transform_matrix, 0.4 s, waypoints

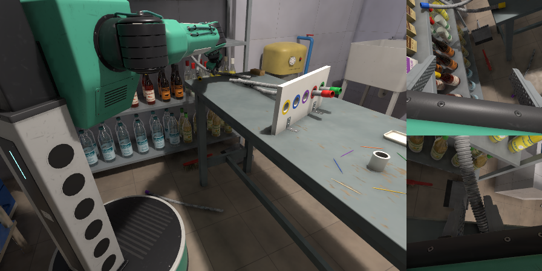R 934 -61 821, 62 18 -77, 78 -30 55, 28. L 560 345 1151, 58 -45 -68, -81 -43 -40, 110. Camera -357 -623 1148, 77 40 -50, 44 -90 -3
right matrix: 0.130 0.776 0.617 0.934 0.936 -0.302 0.183 -0.061 0.328 0.553 -0.765 0.821; gripper: 0.028
left matrix: 0.111 -0.806 0.581 0.560 -0.779 -0.433 -0.453 0.345 0.617 -0.403 -0.677 1.151; gripper: 0.110

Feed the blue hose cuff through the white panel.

right matrix: 0.129 0.777 0.617 0.933 0.935 -0.302 0.184 -0.062 0.329 0.553 -0.766 0.822
left matrix: 0.111 -0.806 0.582 0.560 -0.780 -0.433 -0.452 0.346 0.616 -0.404 -0.676 1.151
